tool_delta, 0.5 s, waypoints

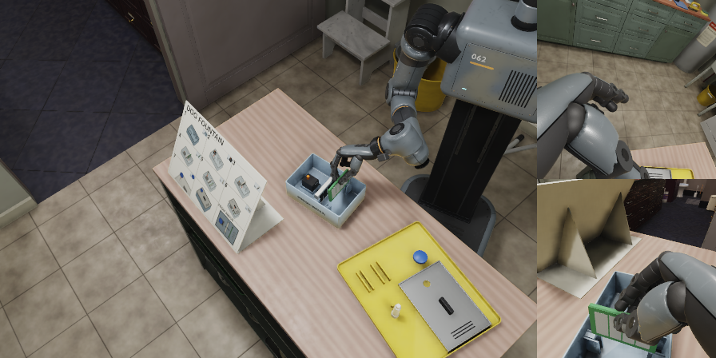R 107 1146 770, -40 82 -41, -76 -5 65, 1, tips 17 38 123, 24 56 124, 6 55 125, -13 42 57. L 637 889 483, -74 57 -37, -61 -32 73, 96, tips 17 13 122, 29 -106 123, 6 -107 125, -18 -107 121. Camera 1285, -7 82 56, 100 9 0

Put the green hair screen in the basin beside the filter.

R484499523490501493499t502515495i499492497m500492496r500499500 L500500500500500500500
